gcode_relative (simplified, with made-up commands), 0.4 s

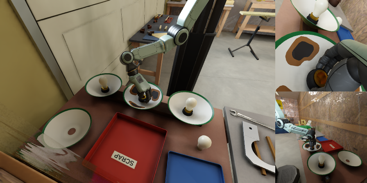R 483 -262 885, 1 -1 -100, 49 87 0, 45, tips 20 23 148, 31 87 150, 8 88 150, -13 52 67. Base. Camera 1023 -114 1460, -69 -23 -69, -32 95 -1

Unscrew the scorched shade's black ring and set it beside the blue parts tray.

G91 G1 X0.2 Y0.4 Z4.0 A0.3 B-0.2 C38.8 S30.4
